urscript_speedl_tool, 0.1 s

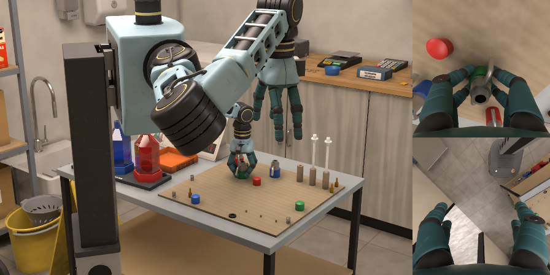R 133 354 1089, 0 100 0, -25 0 97, 112, tips 19 -66 131, 19 66 131, -19 66 131, -19 -66 131. L 118 810 1932, 0 100 0, -97 0 22, 17, tips 19 15 132, 19 -18 131, -19 -19 132, -19 17 131. Base. Camera 839, 0 33 94, 100 1 0

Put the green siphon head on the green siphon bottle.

speedl(in_tool([0.000, 0.000, 0.000, 0.00, 0.00, 0.00]), a=5) # right
rq_move(0) # right
set_thumb([0.000, 0.000, 0.000]) # right
set_index([0.000, 0.000, 0.000]) # right
set_middle([0.000, 0.000, 0.000]) # right
set_ring([0.000, 0.000, 0.000]) # right
speedl(in_tool([-0.001, -0.003, 0.002, 0.00, 0.00, 0.00]), a=5) # left
rq_move(255) # left
set_thumb([0.001, -0.093, -0.070]) # left
set_index([0.000, 0.126, -0.123]) # left
set_middle([0.000, 0.127, -0.122]) # left
set_ring([0.000, -0.122, -0.124]) # left
set_base([0.000, 0.000, 0.00])
